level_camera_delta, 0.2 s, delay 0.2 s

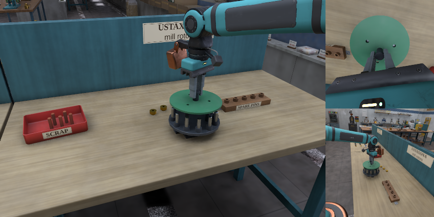R 112 352 753, 0 100 0, -73 0 -68, 23. Base. Camera 1294, 0 48 88, 100 0 0

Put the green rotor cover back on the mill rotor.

R500521500500500500477 B500500500
